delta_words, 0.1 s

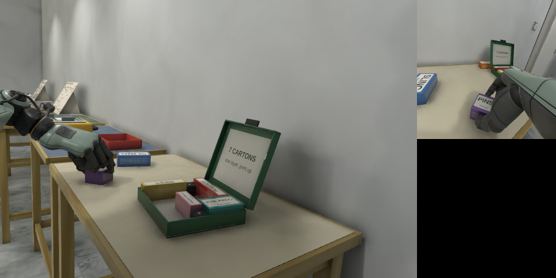R -291 238 796, 29 86 41, 95 -21 -24, 33, tips 20 19 148, 20 90 150, 8 53 89, -13 48 79. Base. Camera 274, 1 16 99, 100 -7 0

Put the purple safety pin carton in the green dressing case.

R up 5 close 17t501514498i502486497m500499497r500500497
